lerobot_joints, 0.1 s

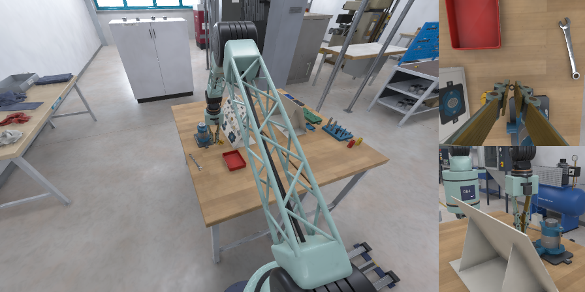R joints 6 59 80 0 42 4, 946 -97 81, -1 0 -100, 18 98 0, 12. Torso joints 281. Camera 59 182 858, 70 -25 -66, -34 -94 0
{"j1.pos": 6.1, "j2.pos": 59.1, "j3.pos": 79.8, "j4.pos": 0.2, "j5.pos": 41.6, "j6.pos": 4.3, "grip.pos": 7, "t1.pos": 280.8}

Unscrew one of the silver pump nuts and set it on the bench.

{"j1.pos": 6.1, "j2.pos": 61.5, "j3.pos": 80.3, "j4.pos": 0.1, "j5.pos": 38.2, "j6.pos": 7.3, "grip.pos": 5, "t1.pos": 280.8}
